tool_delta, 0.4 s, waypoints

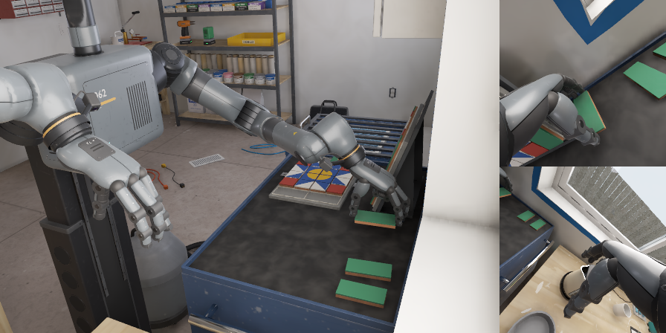R -203 326 544, -1 100 0, 89 1 -45, 96, tips 17 -13 122, 29 106 123, 6 107 125, -18 107 121. L 256 544 859, 2 100 0, -92 2 39, 87, tips 17 5 123, 28 -98 125, 6 -98 124, -13 -40 60. Base. Camera 597, -3 42 91, 100 7 0

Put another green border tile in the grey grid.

R500499500500500500500t500500500 L477591488503498502485t501490501i500506501m500505500r500499498
